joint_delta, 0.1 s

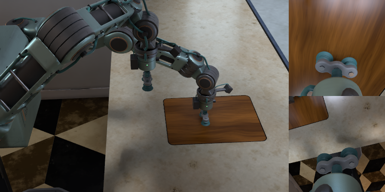R joints 137 3 63 89 67 -47 -5, 501 -16 1046, 0 0 -100, 0 -100 0, 40. L joints 98 -11 -8 41 -17 -56 23, 717 139 761, 1 0 -100, -1 -100 0, 40. Torso joints 585. Camera 474 -984 1727, 1 80 -60, 100 -4 -3

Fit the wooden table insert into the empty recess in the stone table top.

R500500500501500500500500 L516498501518497502502500
